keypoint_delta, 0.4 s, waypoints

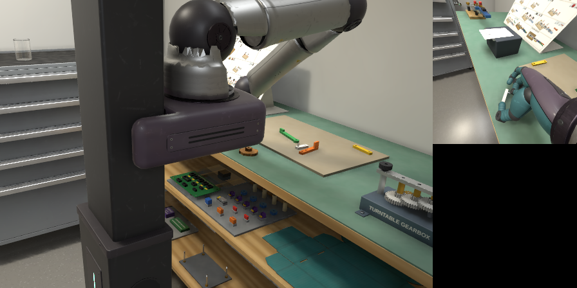R 6 429 1232, -47 88 8, 18 0 98, 29, tips 16 16 107, 16 78 107, 6 43 74, -10 40 66, -21 39 60. Base. Camera 1301, 1 36 93, 100 -4 0

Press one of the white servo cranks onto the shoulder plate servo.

R501521500498501495500501503t500499500i500500500m501500500l501500500 B500500500
